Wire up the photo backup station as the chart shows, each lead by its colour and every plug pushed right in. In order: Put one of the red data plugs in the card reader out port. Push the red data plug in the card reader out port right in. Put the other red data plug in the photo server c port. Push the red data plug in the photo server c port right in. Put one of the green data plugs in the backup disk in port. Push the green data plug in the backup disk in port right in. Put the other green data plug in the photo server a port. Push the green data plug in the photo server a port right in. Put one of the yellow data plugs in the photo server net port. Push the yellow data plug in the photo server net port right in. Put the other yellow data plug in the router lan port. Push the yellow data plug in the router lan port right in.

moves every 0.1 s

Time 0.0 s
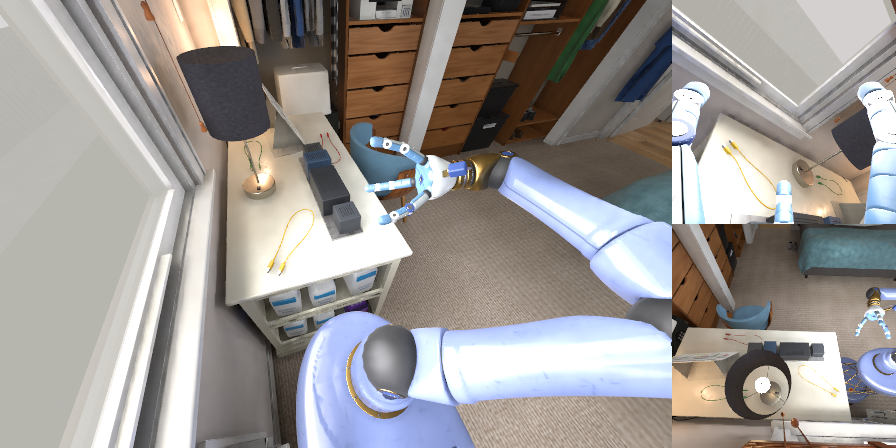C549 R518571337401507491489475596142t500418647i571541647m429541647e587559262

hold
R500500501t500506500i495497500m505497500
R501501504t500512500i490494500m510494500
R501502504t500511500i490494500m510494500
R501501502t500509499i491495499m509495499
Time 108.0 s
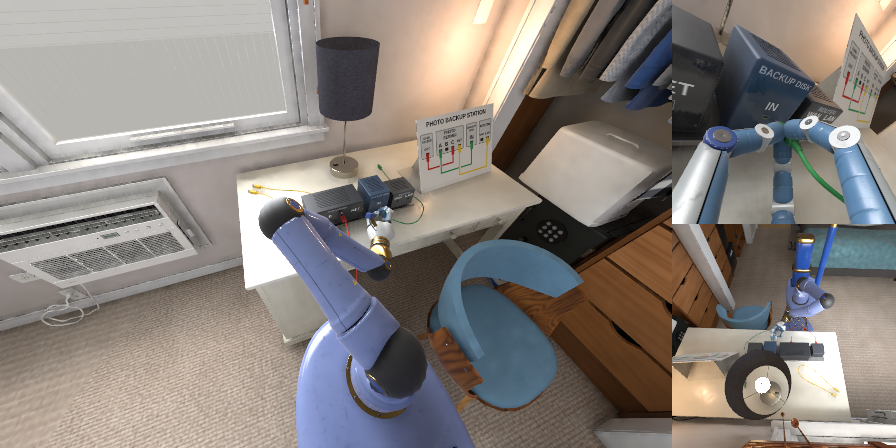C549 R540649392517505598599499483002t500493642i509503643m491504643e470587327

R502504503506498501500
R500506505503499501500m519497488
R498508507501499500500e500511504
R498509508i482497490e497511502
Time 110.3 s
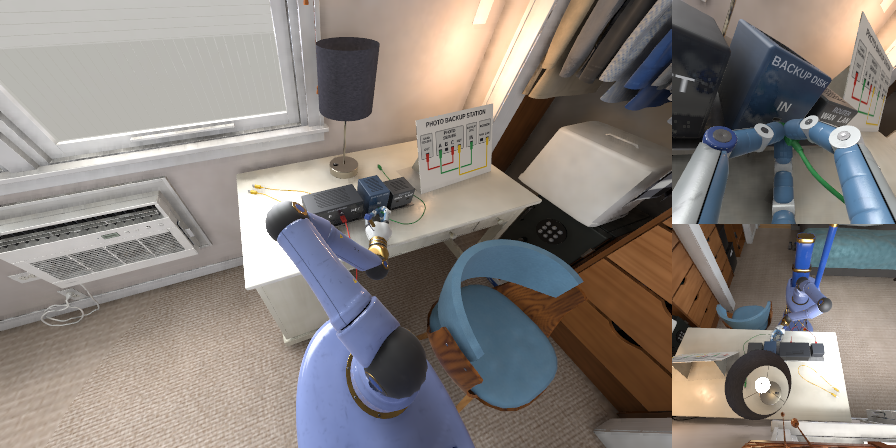C549 R538653398516503599599502484002t500492642i509503643m491504643e471594331

R498501504
R498501504i481497489
R499501503
R499501504
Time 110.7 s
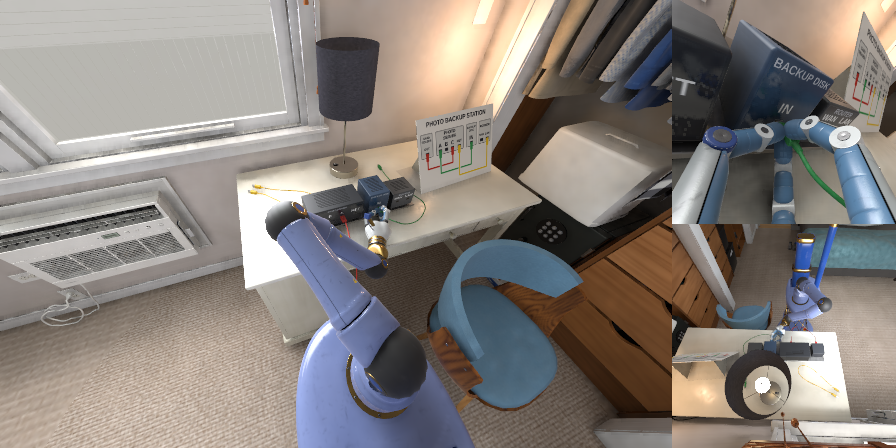C549 R538653398516503599599502484002t500492642i509504643m491504643e471593331

R498501504
R498501504
Ri482497490
hold
R499501504
Ri481497489
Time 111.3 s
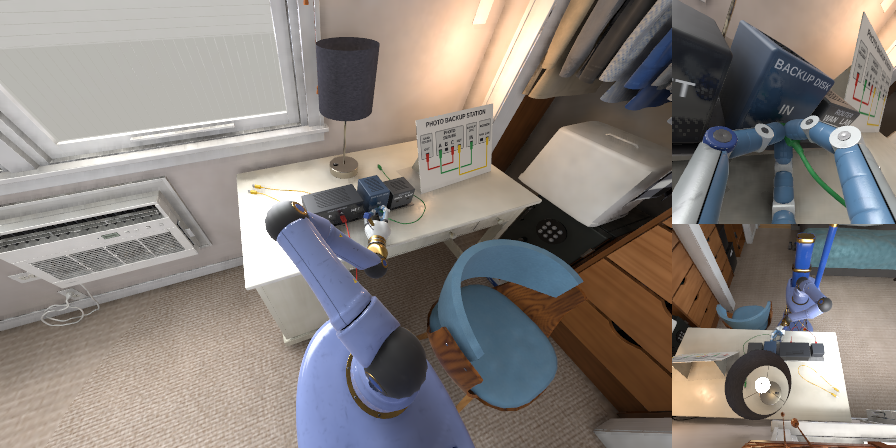C549 R538653399516503599599502484002t500493642i509504643m491505643e471593331

hold
R498501505
Ri482497490
R498501505
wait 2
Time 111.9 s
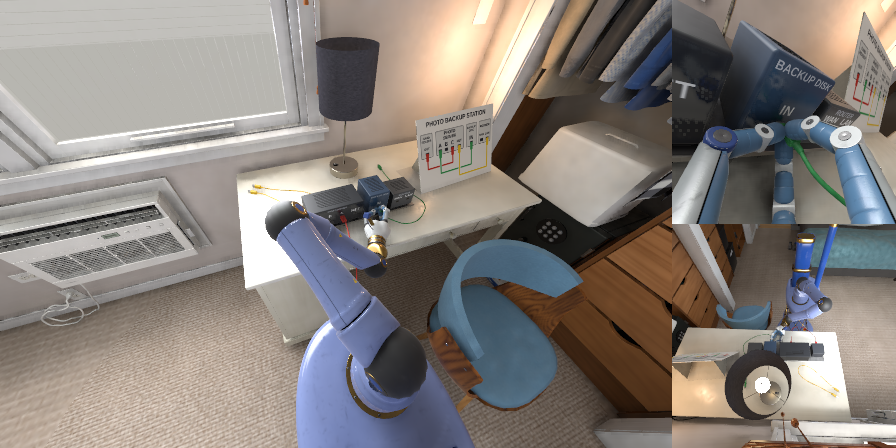C549 R538653399516503599599502484002t500493642i509504643m491505643e471593331

R498502506
R498502508t500500501
hold
R498501507
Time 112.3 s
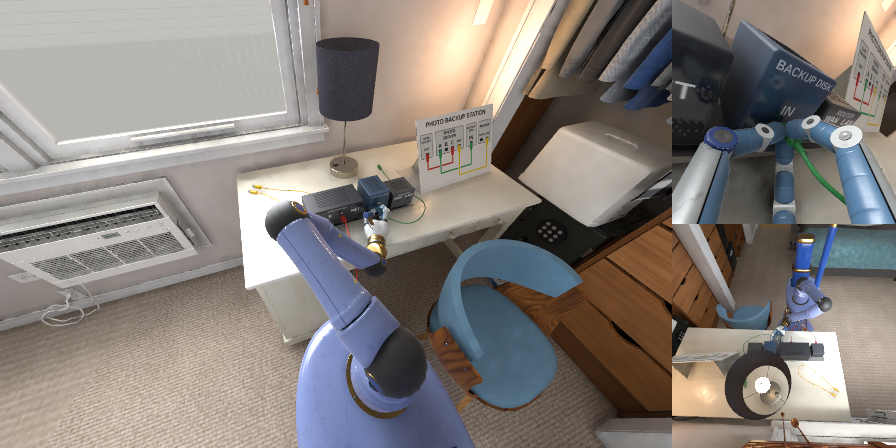C549 R537653400516503599599502484003t500493643i510504643m492505642e471593331

Rt500506496i485493492m513492492
hold
hold
R498502506t500504497
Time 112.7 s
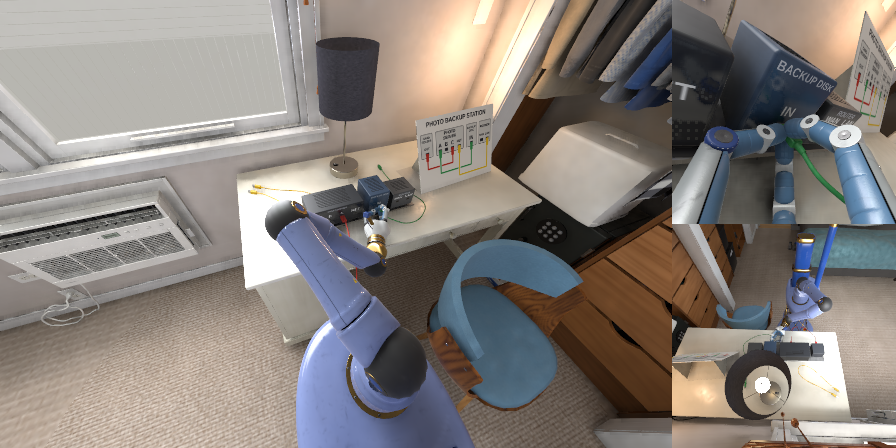C549 R537653400516503599599502484001t500494641i510503643m492505642e471593331

R497502505i484495491
R497502506t500503498
hold
hold
R498502504t500510494i475491482m521487484
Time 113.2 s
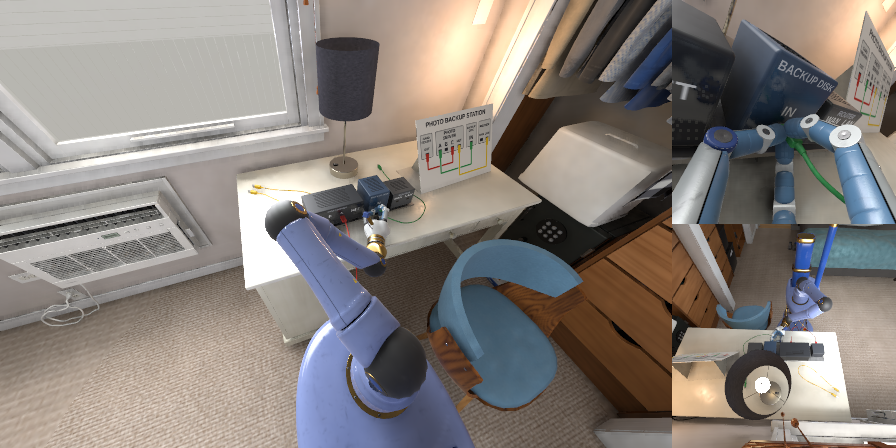C549 R537653400516503599599501484001t500494641i510503643m492505642e471593330

R499501502t500511493i477490484m520488485
R499501501t500503498i492497496m507496496
Rt500499500i501501500m500501500
Rt500498500i501501500m499501500
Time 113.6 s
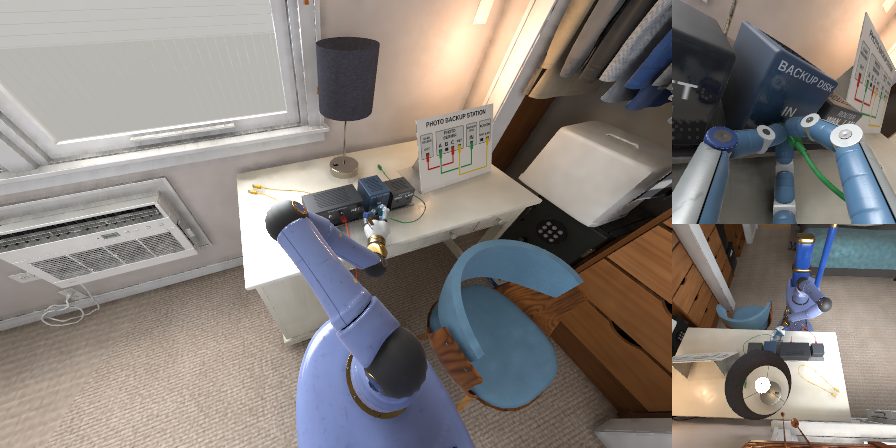C549 R537653399516503599599502484003t500494641i512503643m492506642e472593330

Rt500497500i501501500m498501500
Rm497501500
hold
Ri499501499m496500500
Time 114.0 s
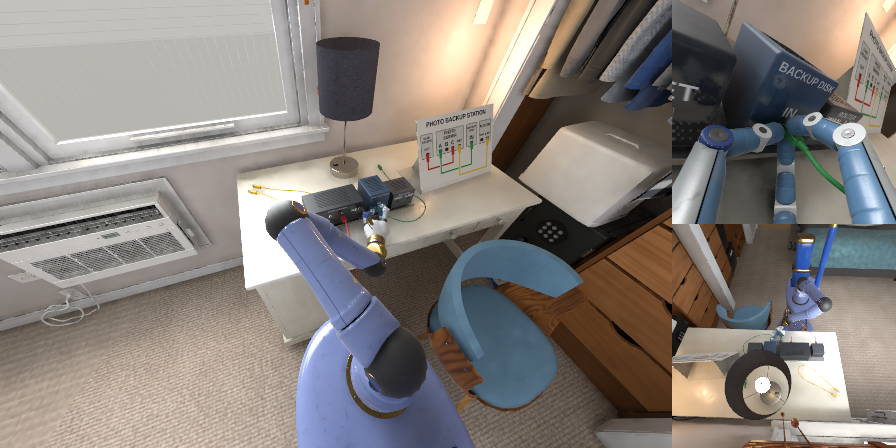C549 R537653399516503599599502484006t500491641i514504644m492507642e472593330

R500501501m495500501
hold
R501500499501500501500m495500501
R504500491500500504500m494500502e501500501
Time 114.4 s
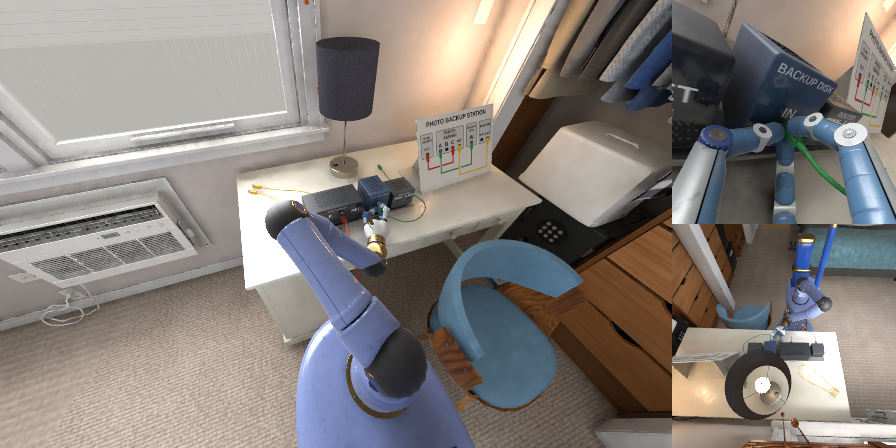C549 R537653399516503599599502484007t500491641i513505643m491507642e472592330

R507500482498500508500e503495501
R507501482496500513500
R505500488494501516500
R503500495493501517500i500499500
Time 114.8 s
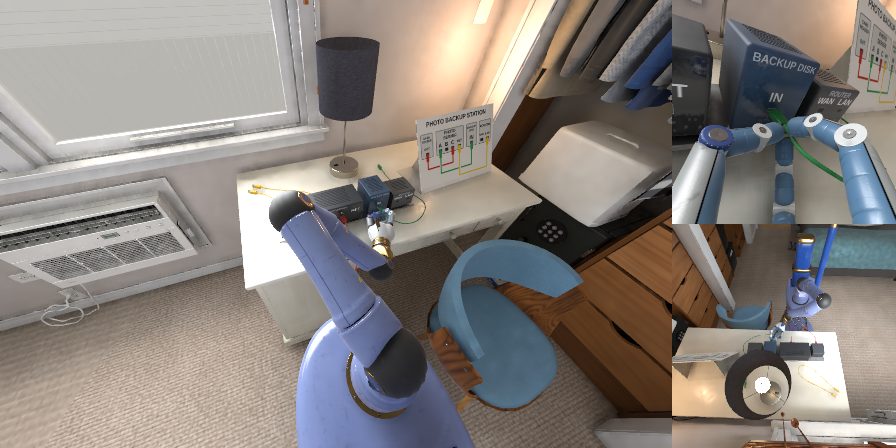C549 R540653393515513598596520483007t500491641i513505643m489506643e475586330

R502500498493501518500
R502500500493501518500e528463497
R502499499493500518500e535461497
R502499499493500518500m498501500e541460494
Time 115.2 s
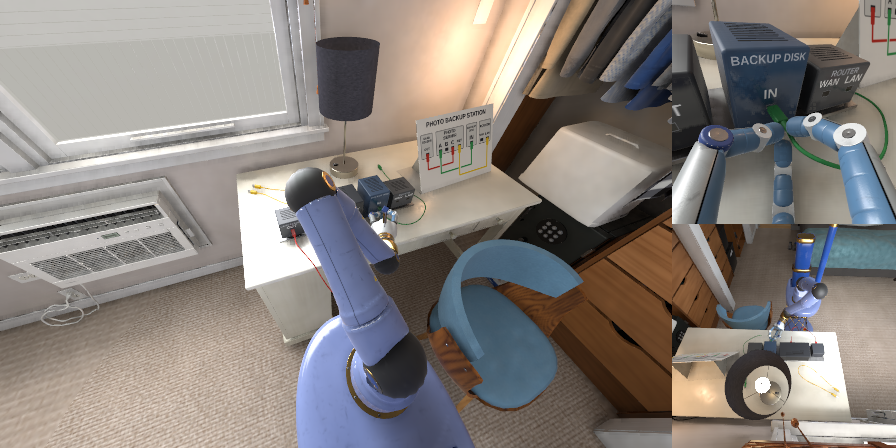C549 R540653393511525596589540479009t500491641i513504643m487507643e486571329

R503499500493501518500t500496502i501502501m500501500e546460491
R502498501493500518500t500493504i503504503m499502502e545464488
R502498500492500518500t500491504i503505503m498502502e543469487
R502499500492500518500t500493503i503504502m497502502e543472485
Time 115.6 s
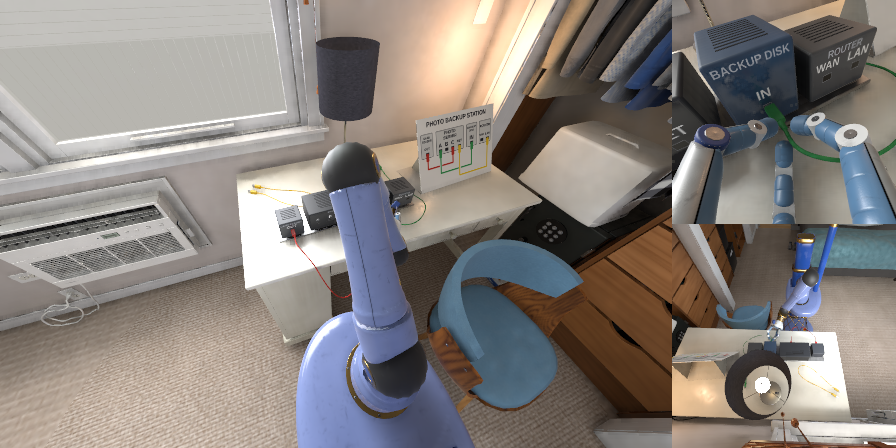C549 R541653393503538592574561472018t500484645i515508645m485509645e505556325

R502499500492500518500e543476484
R502499500493500518500t500497501i502501501m498501501e542480483
R502499500493500518500i501501501e538484484
R502499501493500517500t500499501e532489486
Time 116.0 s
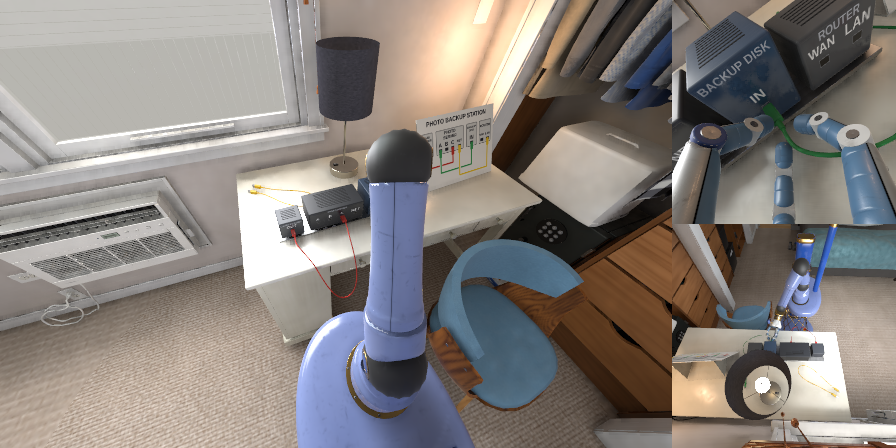C549 R541652393493547588556575465024t500480646i517510647m483510646e521548319

R502500500493500516500e539490485
R502501499493500515500e553492481
R502501500493500514500e562496476
R501501500494500514500e566502473
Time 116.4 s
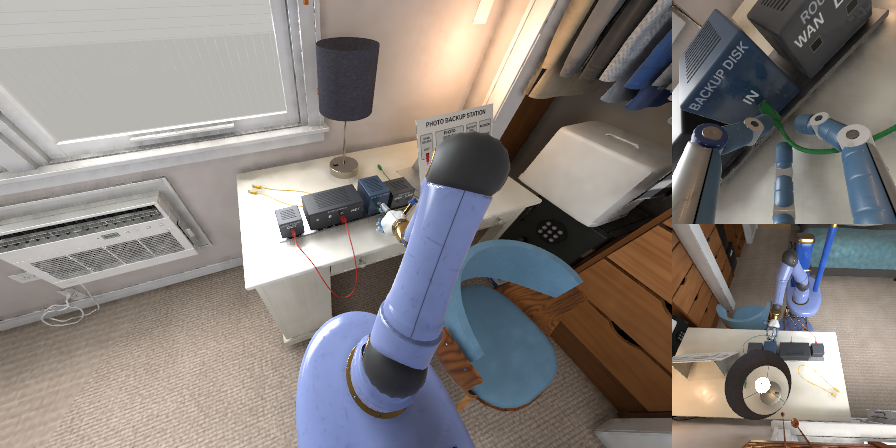C549 R541653393483553583539581456024t500480647i517510647m483510646e542545311

R501501500494500515500e570510470
R501499500494499515500e569517469
R501497501497499511500e548515477
hold
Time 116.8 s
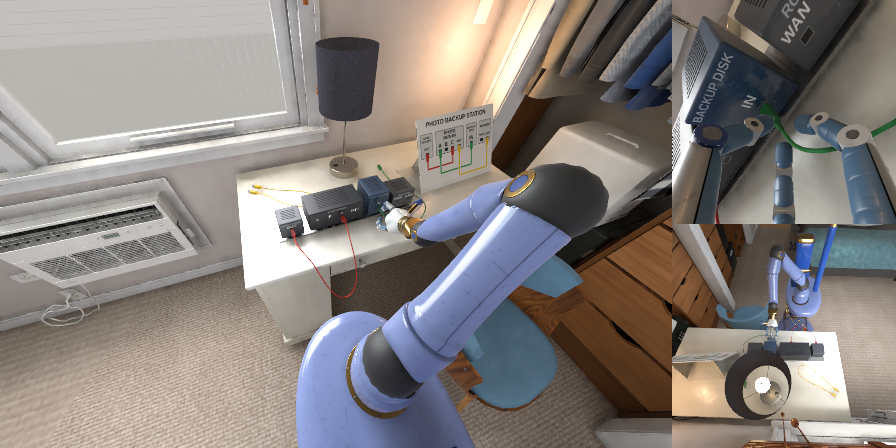C549 R542652394474554580525584451024t500480647i517510647m483510646e566549300

hold
hold
R500502502498500504500t500501500i499499500m501499501e517509494
R500500504497500507500t500503499i496498498m503498499e529516488
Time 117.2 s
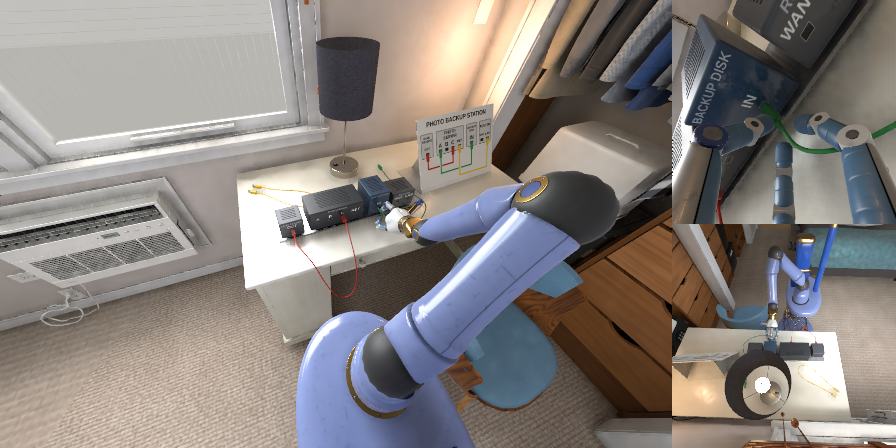C549 R541652394472555579522584450023t500481647i517510647m483510647e570551299

Rt500501500i499499500m501499500e523513490
R500499501
hold
Rt500502500i498499500m502499500
Rt500505500i496498500m504498500
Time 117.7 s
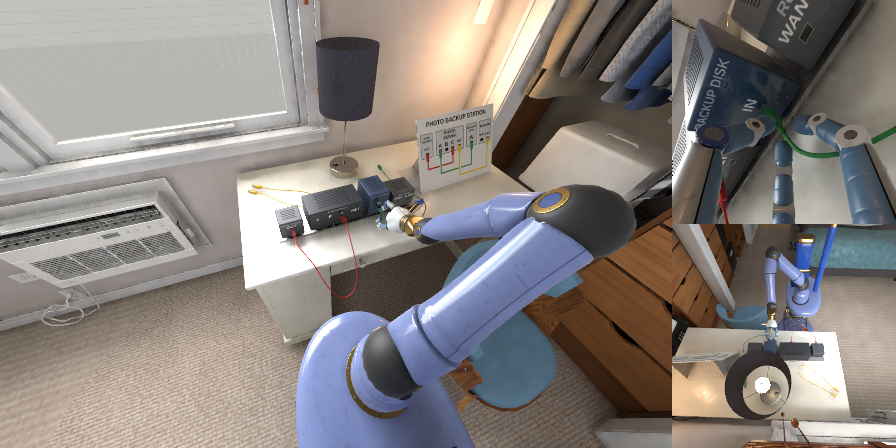C549 R542652395470554578520584449021t500482647i516509647m484509646e576554296

Rt500505500i496498500
Rt500505500i496498500m504498500
Rt500501500i499499500m501500500
Rt500507497i491495495m509495496
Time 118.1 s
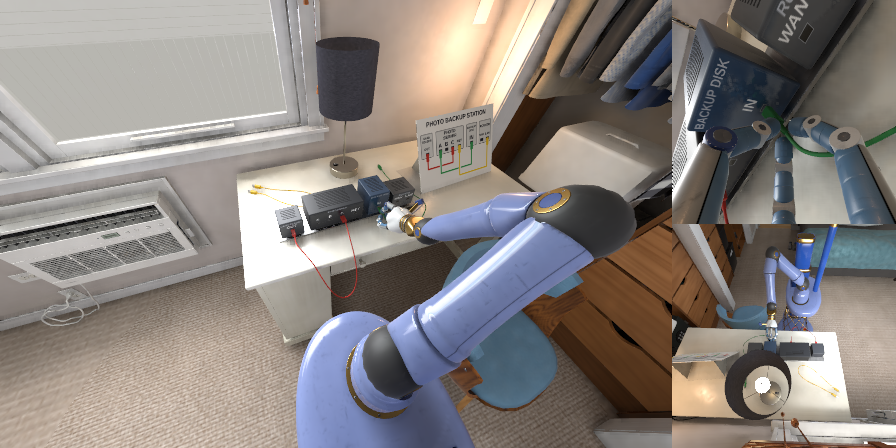C549 R542652395470554578520584449011t500487647i512507647m488507646e576554296

Rt500502500i498499500m502499500
Rt500504498i494497497m505497497
Rt500503499i495497498m504498498
R499499501t500504498i494497497m505497497
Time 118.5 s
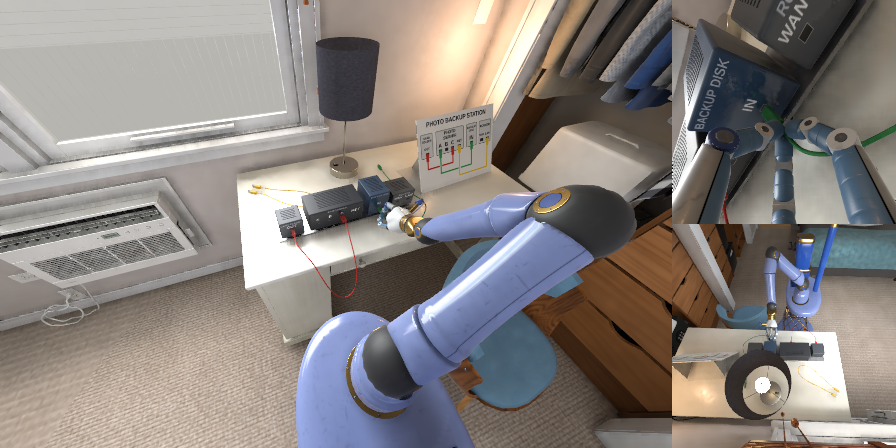C549 R542652395470554578520584449004t500491645i509505645m491505645e576554296

R499498501
R498498501e504502497
R498498501e505504497
R498499503e504503499
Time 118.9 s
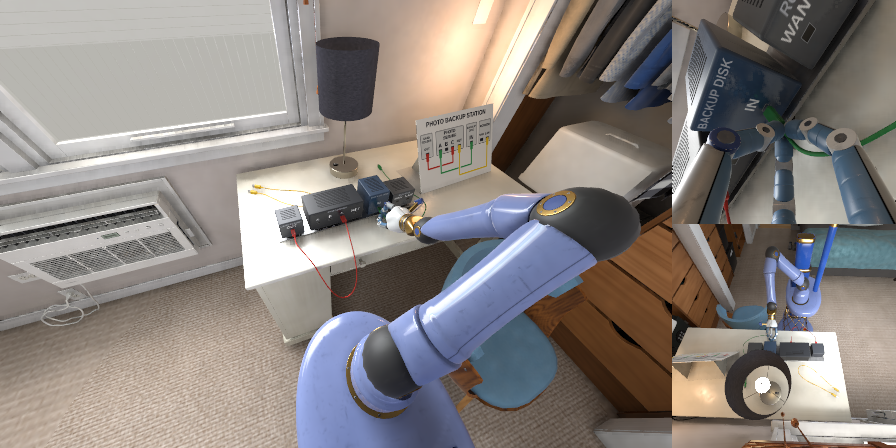C549 R541651395471555578520584449003t500492645i508505645m491505645e577555295

R497499504e503503501
R497499506e504504502
R497499507t500502499i494495497m506496497
R498499508t500502499i493494496m507495496
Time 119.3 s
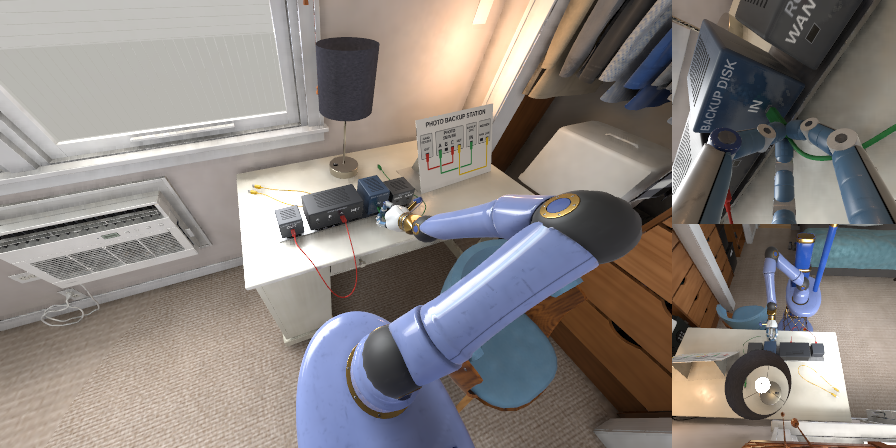C549 R540651396471555578520584449002t500494644i508505645m490506645e578556296

R498500507t500503499i492495495m509495495
R498500506i491494495m510495495e504505502
R497500507t500503498i490493494m511494494
Rt500503498i489492493m512493493
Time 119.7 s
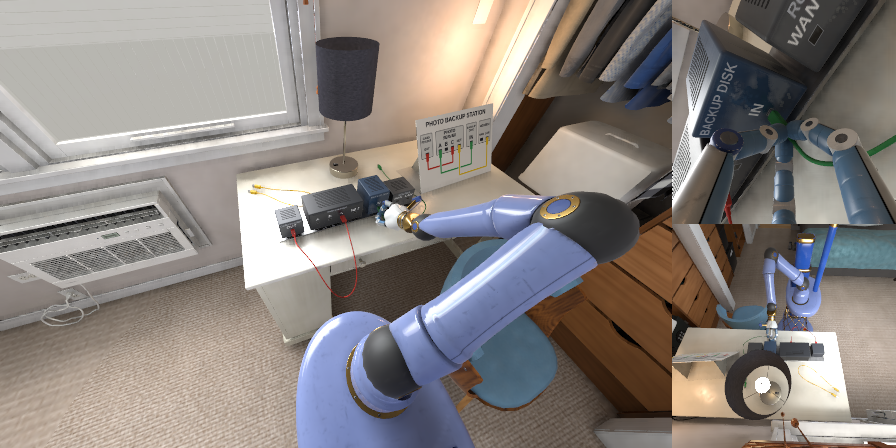C549 R540651397471555578520584449001t500496643i508506645m491506645e579557296

Rt500504498i488491493m513492493
Rt500504498i487491492m514491492
Rt500505498i486490491m515491491
Rt500505497i485489490m516490490
R497499507t500506496i484489489m517490489
R497499508t500507496i483488488m518489488e504505504
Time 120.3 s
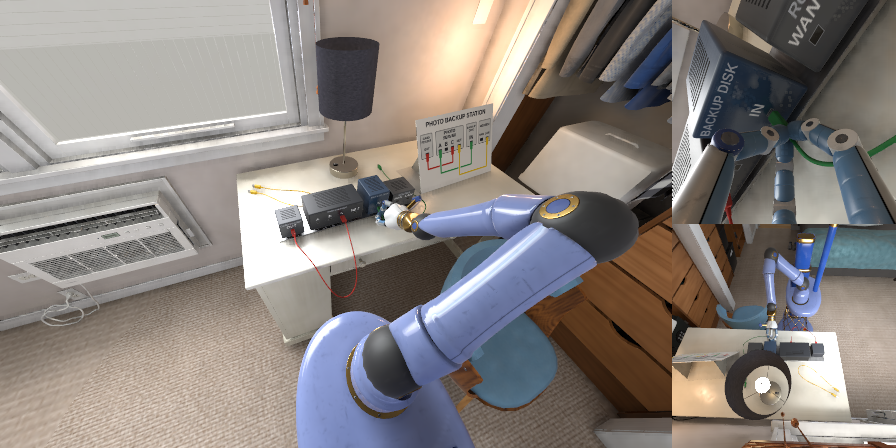C549 R540651397471555578520583448000t500498642i508507645m491506645e578557296

Rt500507496i482487487m519488487e505505503
Rt500507496i481486486m520487486
Rt500507495i480486485m521487485
Rt500508495i479485485
hold
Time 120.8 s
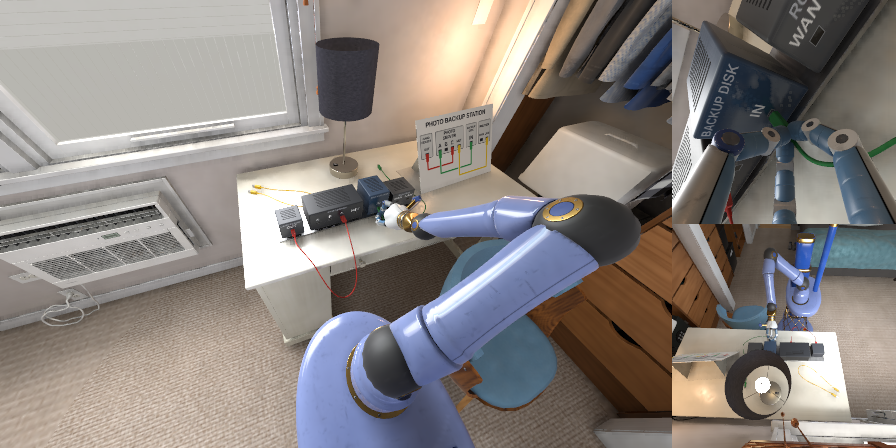C549 R540651398471555578520583448000t500499641i508507645m491507645e580558296

R497501507m522486485
hold
hold
R497500507
Rt500506496i480486485m521487485
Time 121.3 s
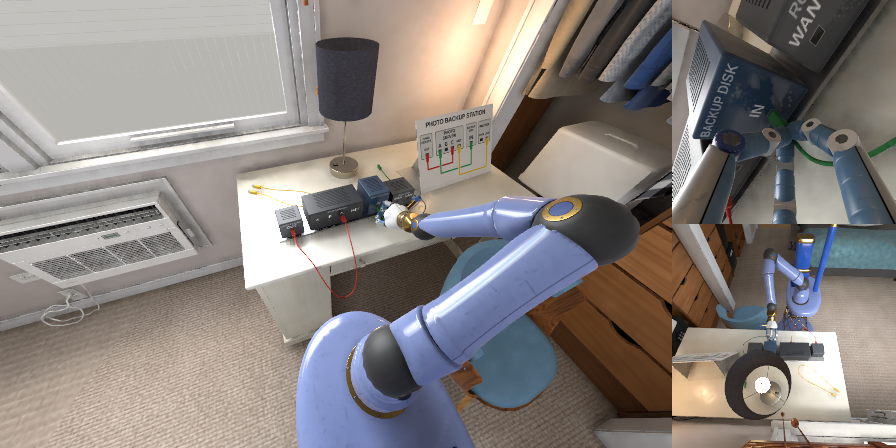C549 R540651398471555578520583449000t500500641i508507646m491507646e580558296

Rt500505497m520487486
Ri481486486
hold
Re505506502
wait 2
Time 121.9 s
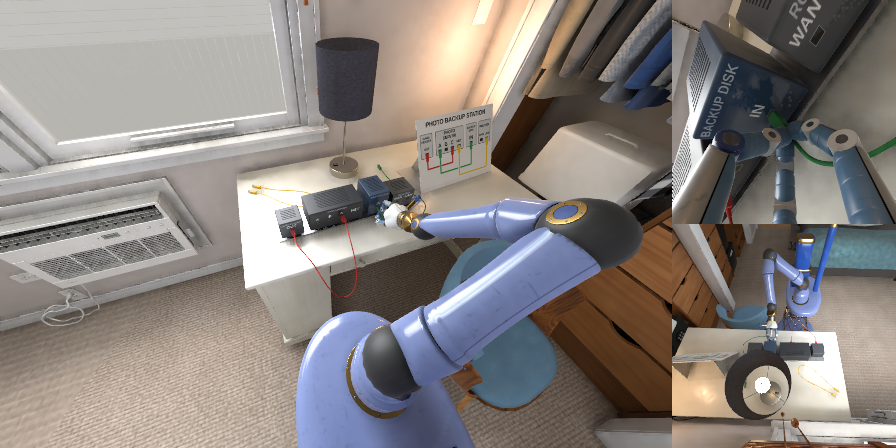C549 R540651398471555578520583449000t500500641i508507646m491507646e581559295

hold
R498500506
R498499505
hold
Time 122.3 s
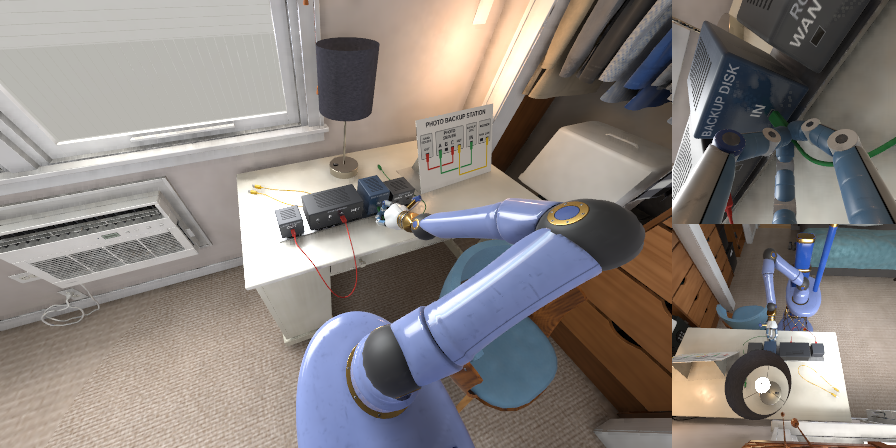C549 R540650397471555578520584449000t500499641i508507646m491507646e581559295

R497498506e504505501
R497498506e505506500
R497498507i481487487m519488487e503504502
R497499507e502503503
